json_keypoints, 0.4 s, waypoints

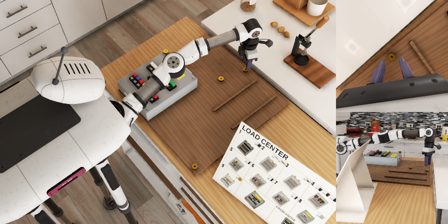R 930 -76 72, 0 0 -100, -46 -89 0, 39. Base. Camera -8 -806 1476, 30 45 -84, 78 -62 -6
{"arm": {"points": [930.3, -75.5, 191.8, 944.1, -49.6, 71.8, 916.8, -101.8, 71.8]}, "base": [0.0, 0.0, 0.000]}

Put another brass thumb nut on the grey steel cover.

{"arm": {"points": [931.3, -75.3, 147.9, 945.0, -49.5, 27.8, 917.6, -101.6, 27.9]}, "base": [0.1, 0.0, 0.000]}
